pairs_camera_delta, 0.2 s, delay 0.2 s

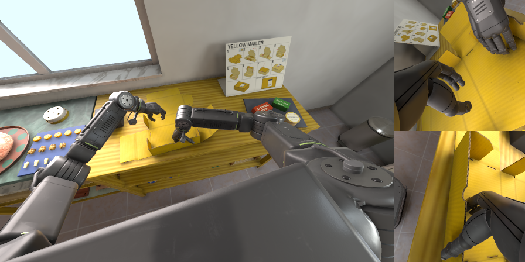R -61 57 667, 41 56 71, -87 2 49, 81, tips 10 -5 105, 18 89 104, 3 90 104, -11 90 102, -24 88 86. L -201 -64 677, -5 42 91, -92 33 -20, 29, tips 12 -19 104, 20 -61 105, 5 -61 105, -8 -33 55, -18 -33 50. Base. Head -17 58. Camera 631, 0 -53 -85

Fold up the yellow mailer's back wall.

R: position x=+3 y=+8 z=+11 rotation rx=-1.4 ry=+1.0 rz=-1.1 thumb thumb_x=+2 thumb_y=+4 thumb_z=+1 index index_x=+0 index_y=+0 index_z=+0 middle middle_x=+1 middle_y=+16 middle_z=-2 ring ring_x=+0 ring_y=+0 ring_z=+0 little little_x=+0 little_y=+1 little_z=+0 | L: position x=-71 y=-28 z=+12 rotation rx=+6.9 ry=+1.7 rz=+7.6 grip=-13 thumb thumb_x=+1 thumb_y=-5 thumb_z=-1 index index_x=+0 index_y=+5 index_z=-1 middle middle_x=+0 middle_y=+4 middle_z=-1 ring ring_x=+0 ring_y=+0 ring_z=-1 little little_x=+0 little_y=-1 little_z=-1 | base forward=+0 left=+0 turn_left=+0.0 | head pan=-0.1 tilt=-0.1
